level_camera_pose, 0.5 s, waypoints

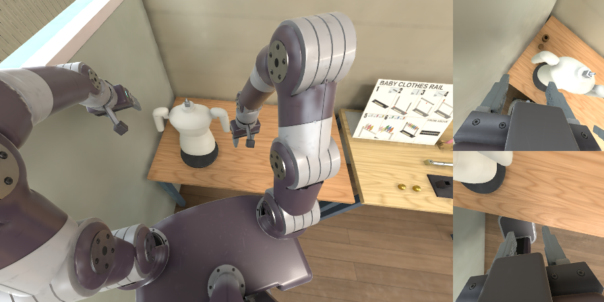R 62 597 390, -1 100 4, 96 0 29, 48. L -319 424 397, -14 86 49, 94 -5 34, 68. Base. Camera 908, 0 87 50, 100 0 0
R515649347499600504596500529048 L420606349486586549594495534068 B500500500

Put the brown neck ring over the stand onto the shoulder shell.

R515650349499600503596500529048 L419607351487586549594495534068 B625508375
